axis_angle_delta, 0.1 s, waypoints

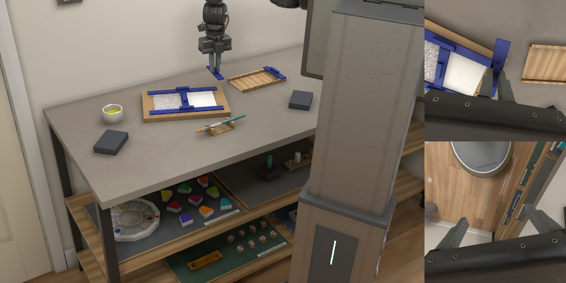R 314 41 945, 0 0 -100, 0 100 0, 110. L 381 634 898, 0 0 -100, 77 -64 0, 11. Base. Camera -1079 -151 1661, 73 40 -55, 48 -88 0

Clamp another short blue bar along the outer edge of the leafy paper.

right position: 0.0 0.1 0.0; rotation: -0.57 -0.78 0.25 0.1
left position: -8.2 5.4 -0.1; rotation: -0.22 0.03 -0.97 0.4; gripper: 0.0
base: 0.0 0.0 0.0
